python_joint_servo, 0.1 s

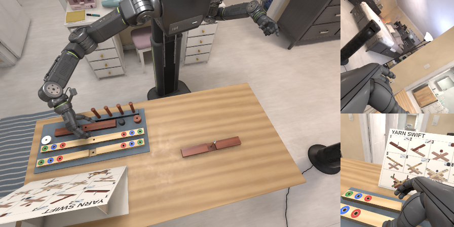R joints -33 67 41 71 110 -58 -11, 397 -621 132, 22 51 -83, 92 -38 1, 54, tips 13 6 105, 20 73 106, 5 73 105, -8 34 55, -18 32 50. L joints -37 20 55 139 91 -44 63, 351 365 269, 67 -75 3, -74 -65 19, 61, tips 13 11 103, 13 -89 104, 5 -37 62, -8 -34 56, -18 -33 50. Torso joints 739. Base. Camera 799 -442 767, -43 23 -88, 45 89 1
right.servo_j([-0.572, 1.176, 0.720, 1.236, 1.923, -1.016, -0.188])
right.gripper.move(0.054)
right.move_thumb(0.013, 0.006, 0.105)
right.move_index(0.020, 0.073, 0.106)
right.move_middle(0.005, 0.073, 0.105)
right.move_ring(-0.008, 0.034, 0.055)
right.move_little(-0.018, 0.032, 0.050)
left.servo_j([-0.643, 0.340, 0.962, 2.431, 1.588, -0.770, 1.103])
left.gripper.move(0.061)
left.move_thumb(0.013, 0.011, 0.103)
left.move_index(0.013, -0.089, 0.104)
left.move_middle(0.005, -0.037, 0.062)
left.move_ring(-0.008, -0.034, 0.056)
left.move_little(-0.018, -0.033, 0.050)
torso.move(0.739)
base.move(0.000, 0.000, 0.000)

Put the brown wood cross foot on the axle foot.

right.servo_j([-0.533, 1.196, 0.688, 0.993, 1.901, -1.095, -0.515])
left.servo_j([-0.643, 0.341, 0.962, 2.432, 1.587, -0.770, 1.105])
left.gripper.move(0.060)
left.move_thumb(0.013, 0.010, 0.103)
left.move_ring(-0.008, -0.034, 0.055)
left.move_little(-0.018, -0.032, 0.050)
